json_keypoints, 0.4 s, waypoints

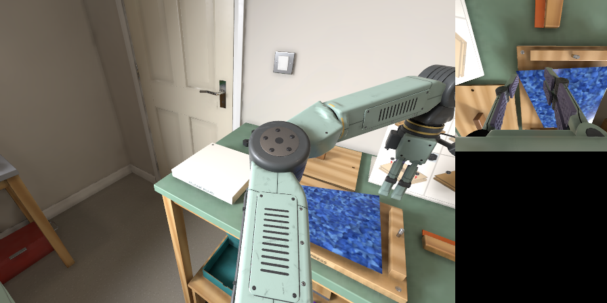R 803 -64 107, 0 0 -100, -100 -1 0, 48. Base. Head 34 31. Camera 230 50 454, 71 48 -52, 56 -83 0
{"arm": {"points": [802.7, -63.6, 227.2, 836.6, -63.5, 107.2, 768.9, -63.8, 107.2]}, "base": [0.0, 0.0, 0.000], "head": [0.595, 0.546]}

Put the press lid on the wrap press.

{"arm": {"points": [803.4, -63.0, 226.5, 837.2, -62.9, 106.5, 769.5, -63.3, 106.5]}, "base": [60.8, 76.9, 0.001]}
